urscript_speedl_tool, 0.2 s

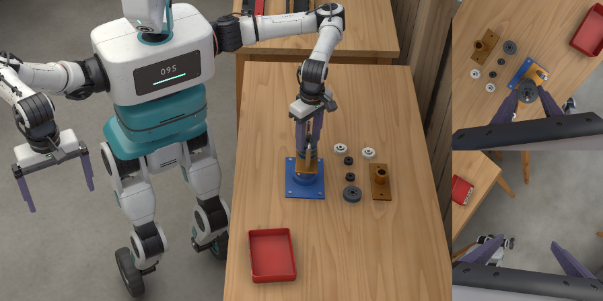R -404 1108 983, 0 100 0, -89 0 -45, 128. L 213 1319 1368, 1 100 0, -76 0 -65, 55. Camera 2301, -2 70 71, 100 2 0

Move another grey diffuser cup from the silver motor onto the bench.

speedl(in_tool([0.000, 0.000, 0.000, 0.00, 0.00, 0.00]), a=5) # right
rq_move(0) # right
speedl(in_tool([0.000, -0.001, -0.054, 0.00, 0.00, 0.00]), a=5) # left
rq_move(166) # left
